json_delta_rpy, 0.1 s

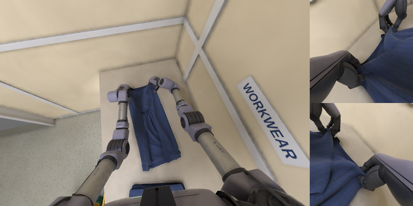R 674 -39 19, 7 6 -100, 84 54 9, 0, tips 15 48 120, 22 60 126, 5 59 125, -11 54 122, -30 55 110. L 634 170 19, 9 -4 -100, -96 26 -9, 0, tips 16 -45 121, 22 -60 125, 5 -60 125, -12 -56 122, -30 -56 109. Base. Camera 216 -6 802, 36 -4 -93, -11 -99 0

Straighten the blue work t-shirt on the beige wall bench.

{"right": {"position": {"x": -1.3, "y": -0.1, "z": 5.9}, "rotation": {"roll": 0.6, "pitch": 0.2, "yaw": 0.0}}, "left": {"position": {"x": -1.1, "y": -0.3, "z": 6.0}, "rotation": {"roll": -0.7, "pitch": -0.1, "yaw": 0.1}}}
